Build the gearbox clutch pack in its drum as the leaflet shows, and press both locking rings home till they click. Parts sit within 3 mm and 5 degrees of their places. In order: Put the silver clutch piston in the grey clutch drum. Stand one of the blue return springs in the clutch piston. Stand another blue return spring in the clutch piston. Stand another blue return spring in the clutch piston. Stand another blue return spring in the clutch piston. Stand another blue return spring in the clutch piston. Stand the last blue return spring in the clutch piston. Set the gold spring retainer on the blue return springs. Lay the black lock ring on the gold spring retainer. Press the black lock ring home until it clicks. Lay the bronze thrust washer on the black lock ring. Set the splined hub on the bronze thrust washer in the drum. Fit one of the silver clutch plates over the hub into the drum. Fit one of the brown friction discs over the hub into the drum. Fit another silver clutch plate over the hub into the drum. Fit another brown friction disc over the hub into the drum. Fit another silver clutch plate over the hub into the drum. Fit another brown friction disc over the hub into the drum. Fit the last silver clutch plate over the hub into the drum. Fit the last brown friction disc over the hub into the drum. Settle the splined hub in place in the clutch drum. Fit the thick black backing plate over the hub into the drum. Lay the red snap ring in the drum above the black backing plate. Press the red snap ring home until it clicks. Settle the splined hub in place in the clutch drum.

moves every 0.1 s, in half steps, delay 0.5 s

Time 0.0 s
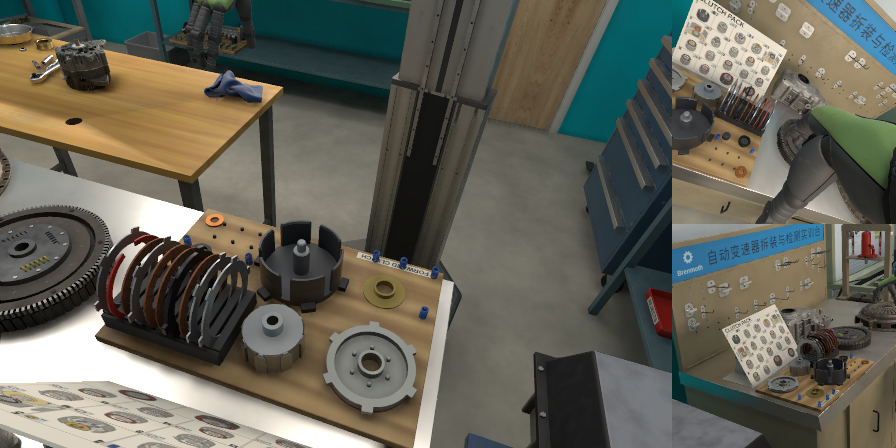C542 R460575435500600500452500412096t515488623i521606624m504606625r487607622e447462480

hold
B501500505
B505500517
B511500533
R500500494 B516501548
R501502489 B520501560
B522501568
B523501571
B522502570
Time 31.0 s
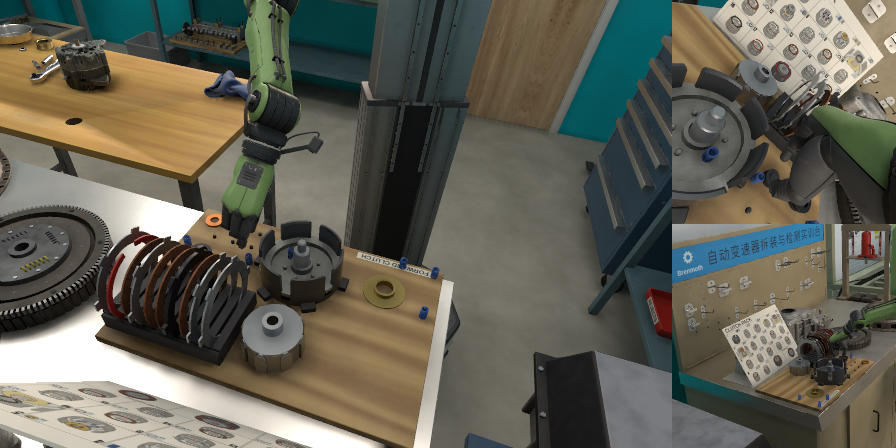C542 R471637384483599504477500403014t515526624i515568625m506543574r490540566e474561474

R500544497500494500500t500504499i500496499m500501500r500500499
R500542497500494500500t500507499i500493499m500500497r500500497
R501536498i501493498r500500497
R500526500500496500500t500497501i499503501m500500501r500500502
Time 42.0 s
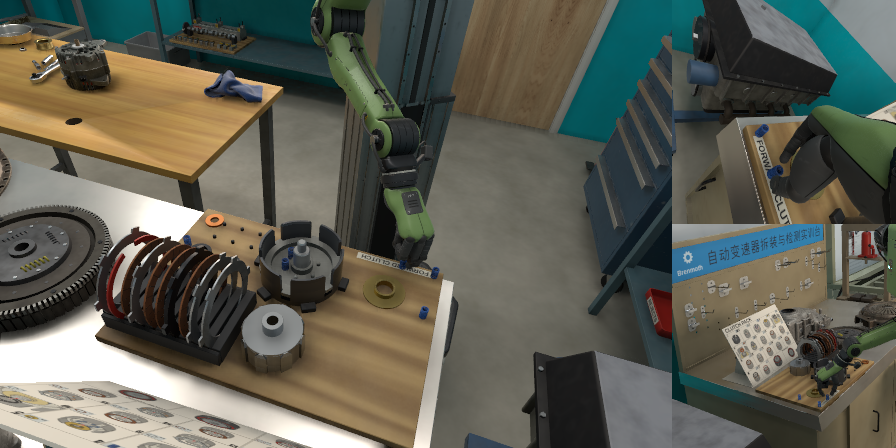C542 R544648386492600496542500409009t515530623i516565624m506543574r490540566e506570470

Rt500503501i500498501m500500501
Rt500507500i500494500
Ri500493500
Rt500504499i500495499
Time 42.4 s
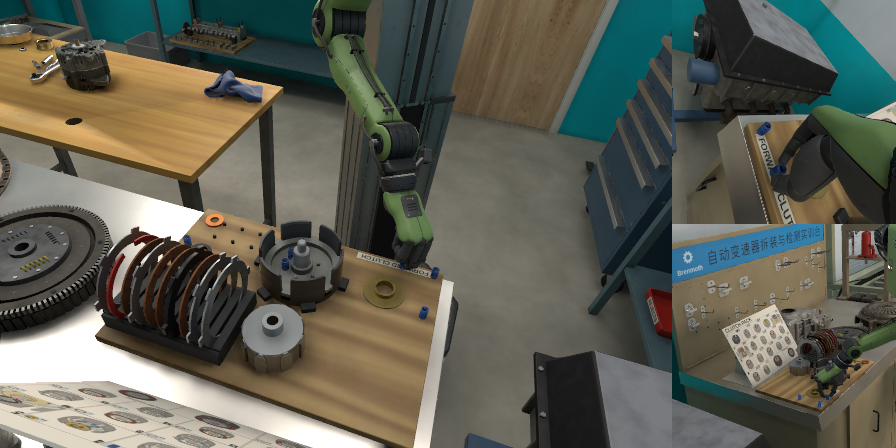C542 R544650386492600497542500409007t515531623i516563625m506543572r490540565e507571469

Rt500508498i501491498m500500498r500500498
Rt501510497i502490497m500500497r500500497
R500494500m500500497
R500470500m500500497r500500497
R500440500m500500497r500500497
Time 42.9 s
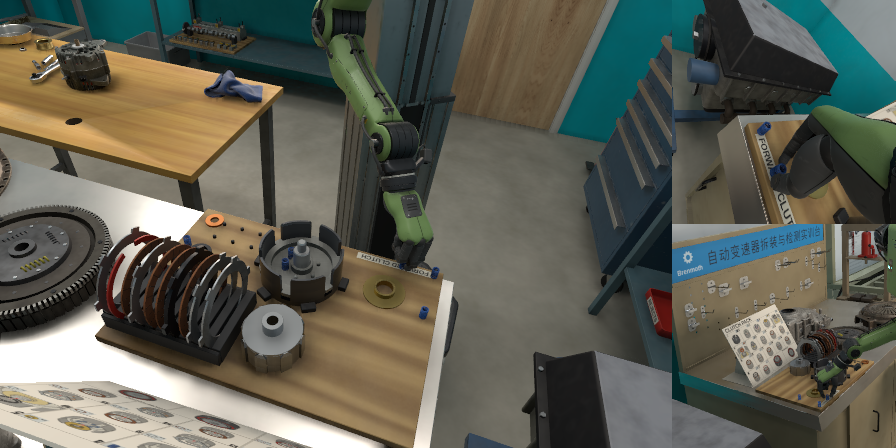C542 R544650386492600497542500409004t515533625i515561626m506543574r490540566e507571469

R500414500501500502500m500500497
R496404500502502503500t501508498m500500497r500500497
R485422498508512502500t501507498i501492497m500500497
R473452498513524499500i501493497m500500497r500501497
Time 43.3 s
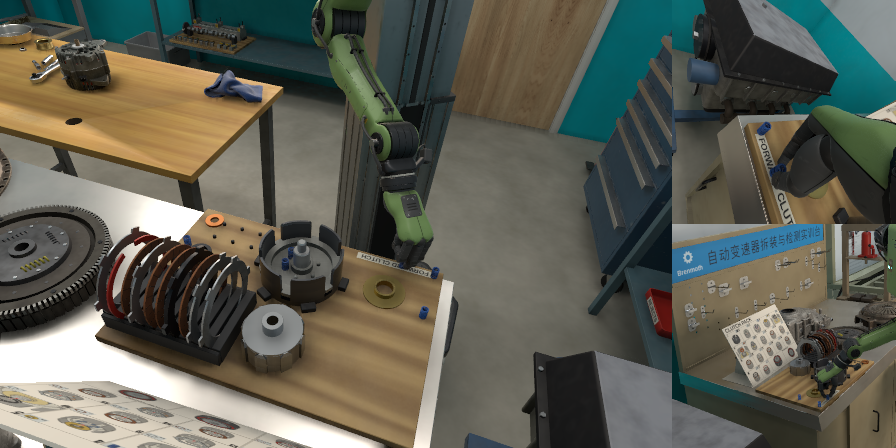C542 R544649386492600497542500409001t515535624i516559626m506543571r490540563e507571469

R469478495517532497500i500494498m500501498
R470494497517534497500t501508498i501493498m500501498r500501499
R470500497514534496500i501492498r500501499
R470500497512536497500
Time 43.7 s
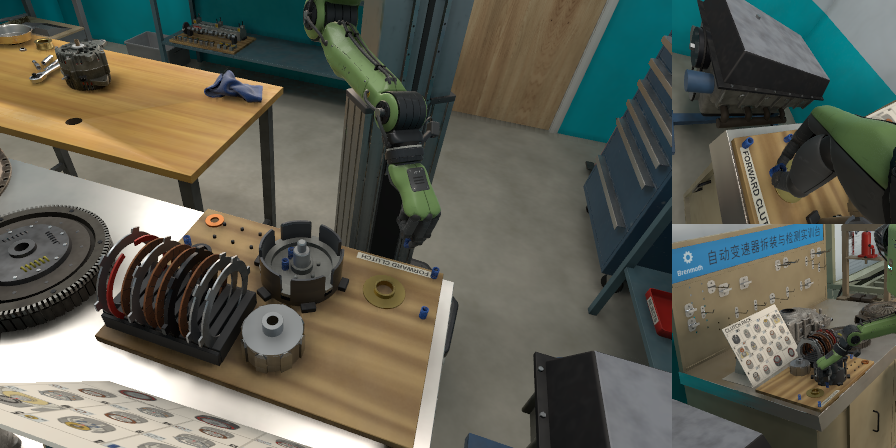C542 R544633386491600497541501409001t515535624i516559626m507543568r490540560e502568472

R470500497511536498500i501491497m500500499r500501499
R472500496511534498500
R470500497509536499500t500507498i501493498
R471500499509536499500t500507498i501494498m500500501r500500501
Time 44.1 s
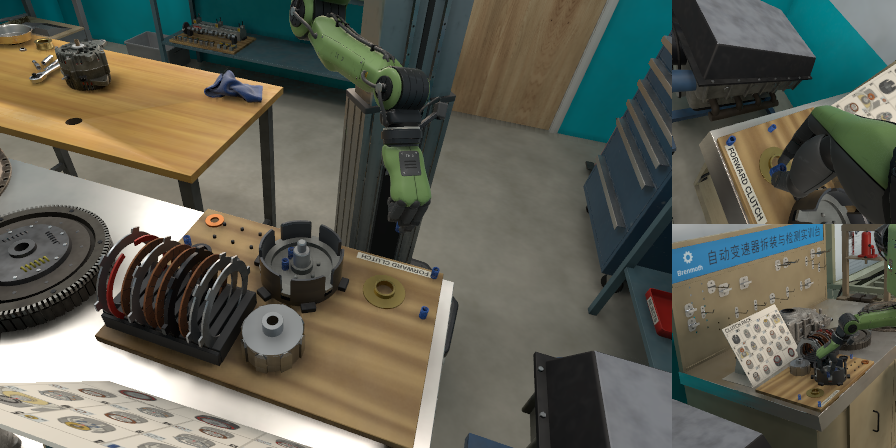C542 R538626386493599510522511403001t515535624i516559625m507544565r490541557e496567467

R472500500507536500500
R471500499505536501500t501506498
R471500499505536501500m500500501
R474500499504536502500t501508498i501492498
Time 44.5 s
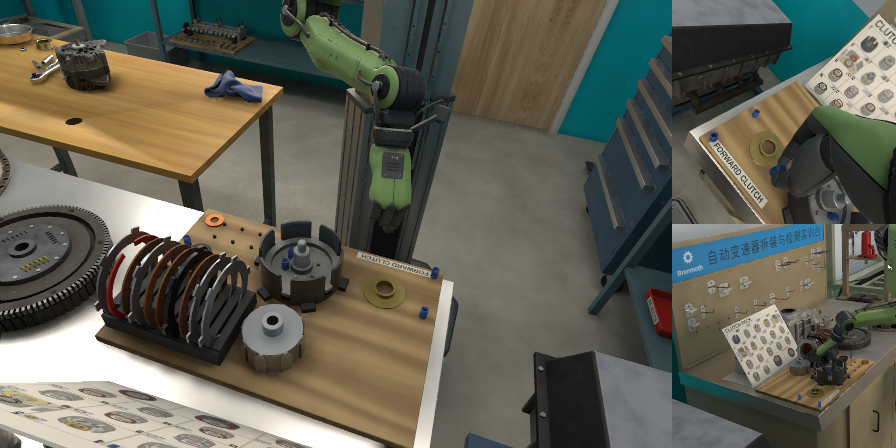C542 R532626386499598519496519402001t516535624i516559625m507545564r490543556e492566463

R474498499504536502500m500500499
R474500499502538503500i501491497r500500499
R472500500502538503500
R472500500500536504500t500506498i501494498
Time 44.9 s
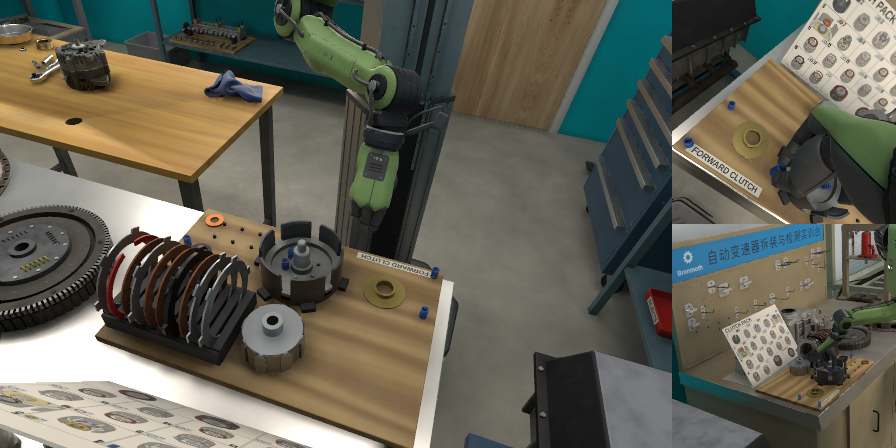C542 R526626386505597524470524408002t515535624i516559625m507545564r490543557e490566459

R472500500500536504500t500505499i501496499m500500501r500500501
R475500501499536505500m500500502r500499502
R475498501498536504500t500505498i501495498
R475498501498536504500m500500502r500499502
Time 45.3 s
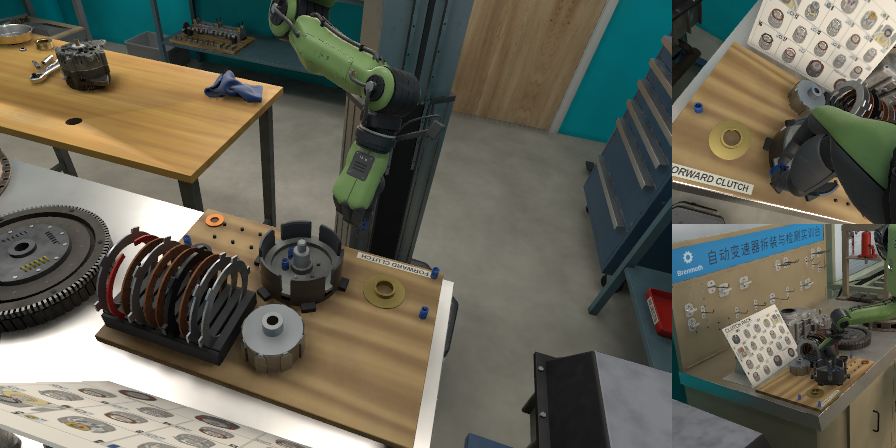C542 R521626386511596524446526420001t516536624i516559626m507545564r490543557e488565457

R475498501497536507500t500503499i500496499m500499502
R475500501497536507500t501507498i501493498
R476500503497536507500t501508498i501491498m500500499r500501499
R478500502497536507500m500501498r500501498
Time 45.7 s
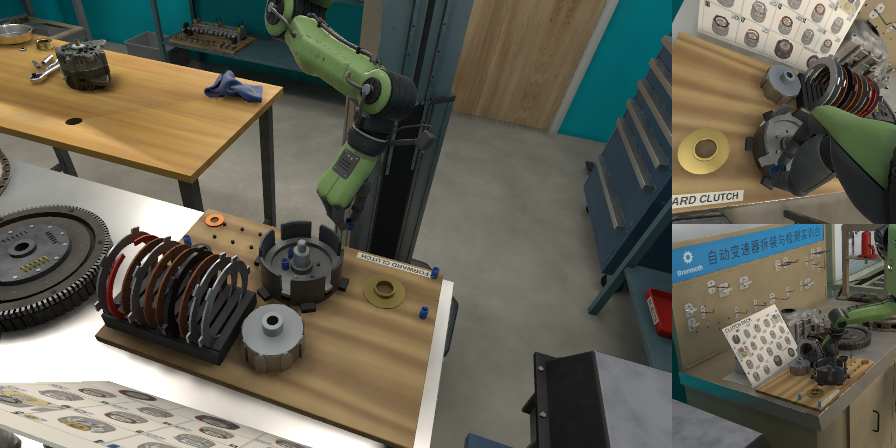C542 R515627386514597521426525438002t515535625i516560626m507544565r490542557e487565454

R478498502495536508500m500501497
R478498502495536508500r500501498
R478500502493536509500t500507498i501493498
R477502500494536510500t500506498i501495498r499500500
